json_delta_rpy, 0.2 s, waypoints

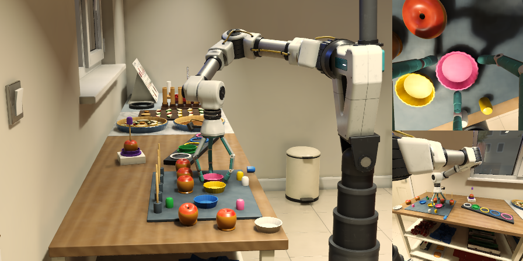R 462 -120 831, 0 0 -100, -83 -56 0, 79, tips 0 -46 199, 40 23 199, -40 23 199. Base. Camera 572 1597 1379, -3 -98 -22, -100 3 -1

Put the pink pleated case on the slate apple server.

{"arm": {"position": {"x": 0.4, "y": 0.1, "z": -3.1}, "rotation": {"roll": 0.0, "pitch": -0.1, "yaw": 0.0}, "thumb": {"thumb_x": 0.0, "thumb_y": -0.5, "thumb_z": 0.0}, "index": {"index_x": 0.4, "index_y": -0.2, "index_z": 0.0}, "middle": {"middle_x": -0.3, "middle_y": -0.1, "middle_z": -0.1}}, "base": {"forward": 0.1, "left": 0.0, "turn_left": 0.0}}
